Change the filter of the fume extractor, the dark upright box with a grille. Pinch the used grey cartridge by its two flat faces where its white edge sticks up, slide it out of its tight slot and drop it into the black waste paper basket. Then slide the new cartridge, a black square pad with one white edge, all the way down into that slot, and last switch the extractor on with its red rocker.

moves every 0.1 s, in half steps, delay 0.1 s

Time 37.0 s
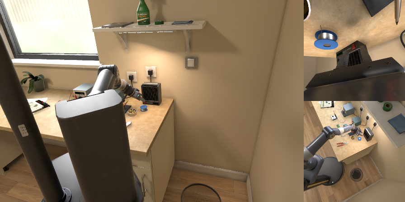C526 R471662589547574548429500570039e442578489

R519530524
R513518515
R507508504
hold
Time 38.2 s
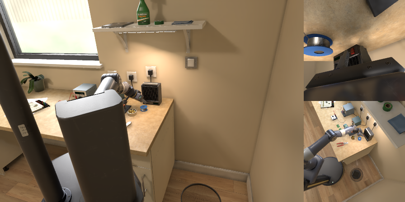C526 R473668593548574547430500571032e443587489

hold
hold
hold
R501498499499498499500
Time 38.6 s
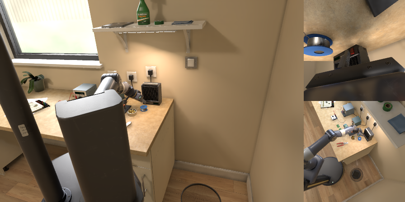C526 R473668593547574548429500571031e443587489

R501498499497494497500
R501498499496492496500
R503498497496492496500
R503498497496492496500
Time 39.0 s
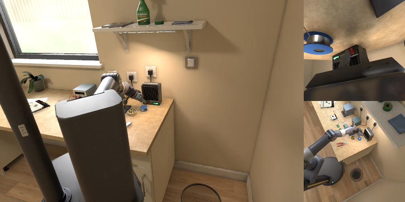C526 R473668593547574548426503567030e443587489

hold
hold
hold
hold
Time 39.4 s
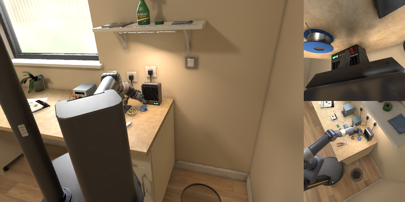C526 R473668593546574548424505565029e443586489

hold
hold
R501498499500500500514
hold
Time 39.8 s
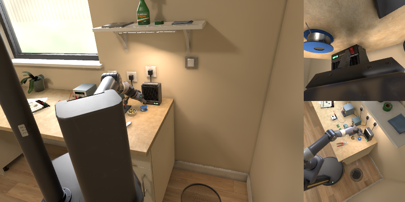C526 R473668593546574548424505565030e443586489

hold
hold
R497494497
R490478487
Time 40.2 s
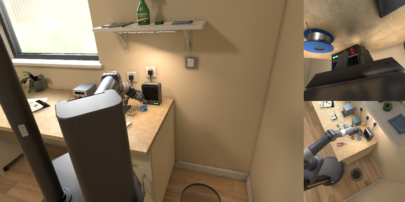C526 R473668593546574548424505565043e443586489

R480460478500500500540
R475446474500500500540
R475438474500500500540
R477434472500502500540
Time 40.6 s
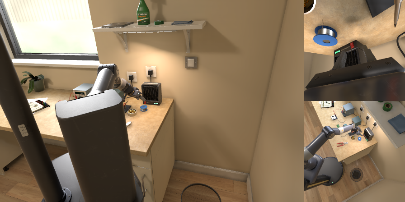C526 R468657588546574549424505565063e441570488

R475430474500502500540
R475430474500500500539
R478434476
R488460483
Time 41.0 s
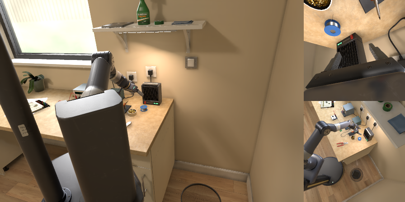C526 R464644583547574549424505565094e438558484

R497488494
hold
hold
R500498497
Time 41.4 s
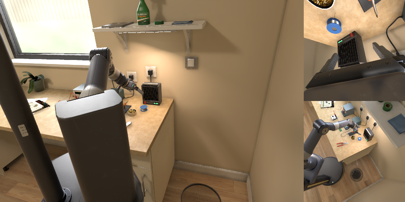C526 R463641582547574548424505565110e437553483

hold
hold
hold
hold
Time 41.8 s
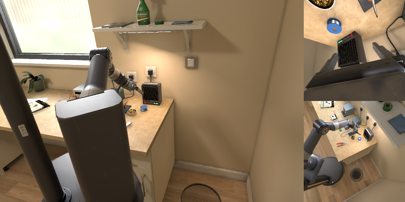C526 R463641582547574548424505565110e437553482

hold
hold
hold
hold
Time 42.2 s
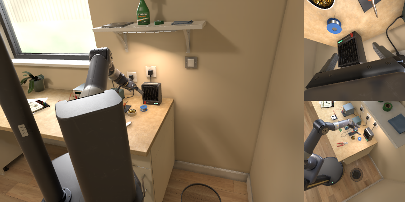C526 R463641582547574548424505565110e437553482

hold
hold
hold
hold
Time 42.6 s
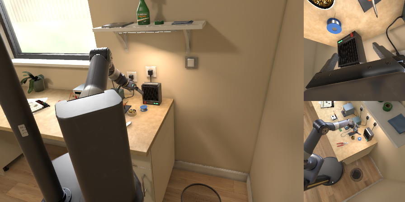C526 R463641582547574548424505565110e437553482

hold
hold
hold
hold
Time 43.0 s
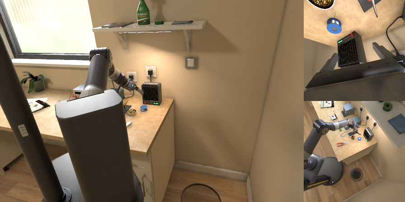C526 R463641582547574548424505565110e437553482

hold
hold
hold
hold
